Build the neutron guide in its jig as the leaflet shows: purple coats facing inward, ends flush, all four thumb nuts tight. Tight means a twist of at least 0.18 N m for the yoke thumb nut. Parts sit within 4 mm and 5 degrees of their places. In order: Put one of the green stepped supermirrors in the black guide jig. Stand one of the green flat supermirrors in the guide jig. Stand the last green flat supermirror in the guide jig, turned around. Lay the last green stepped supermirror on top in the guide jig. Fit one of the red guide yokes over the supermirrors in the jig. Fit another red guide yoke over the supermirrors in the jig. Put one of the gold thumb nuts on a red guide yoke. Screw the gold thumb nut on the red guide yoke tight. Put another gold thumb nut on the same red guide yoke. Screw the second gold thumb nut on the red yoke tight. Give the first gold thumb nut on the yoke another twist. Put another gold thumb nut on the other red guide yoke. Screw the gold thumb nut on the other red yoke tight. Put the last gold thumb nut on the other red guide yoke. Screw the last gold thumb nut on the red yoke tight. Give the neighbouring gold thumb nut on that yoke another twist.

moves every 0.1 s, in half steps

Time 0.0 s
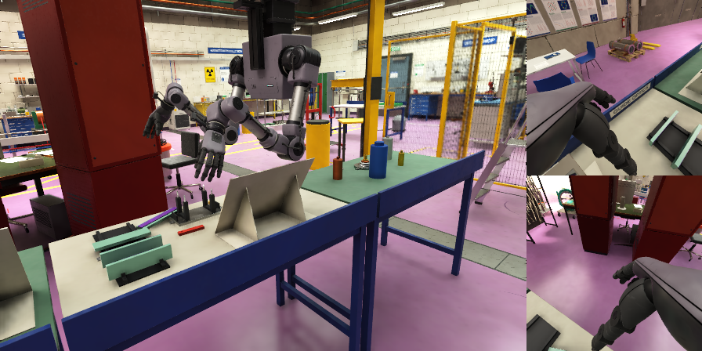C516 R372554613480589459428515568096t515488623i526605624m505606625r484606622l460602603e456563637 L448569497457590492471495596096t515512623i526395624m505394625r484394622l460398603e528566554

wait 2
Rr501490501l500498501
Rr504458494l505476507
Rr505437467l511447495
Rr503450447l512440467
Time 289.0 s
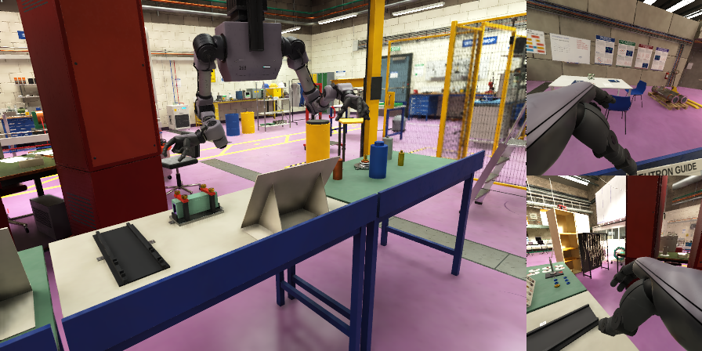C516 R402574582456571444410468530060t515509624i524584625m505584626r489540566l473538559e425534677 L592539581457566439435524572096t515512623i526395624m505394625r484394622l460398603e577535705

done
